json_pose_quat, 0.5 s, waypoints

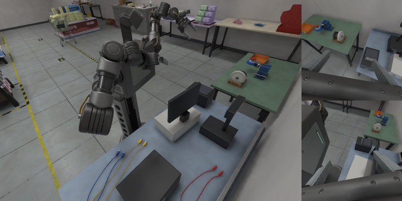R 318 -102 535, -1 82 -58, 95 19 26, 110. L 297 479 526, 74 17 -65, 1 -97 -24, 110. Base. Camera 676 -655 871, -44 60 -67, 83 55 -6
{"right": {"position": [0.318, -0.102, 0.535], "rotation": [0.269, -0.514, -0.724, -0.373], "gripper": 0.110}, "left": {"position": [0.297, 0.479, 0.526], "rotation": [0.111, -0.907, 0.046, -0.404], "gripper": 0.110}, "base": [0.000, 0.000, 0.000]}

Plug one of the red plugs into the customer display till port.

{"right": {"rotation": [0.269, -0.515, -0.724, -0.373]}, "left": {"position": [0.297, 0.480, 0.526]}, "base": [0.109, 0.010, 0.186]}
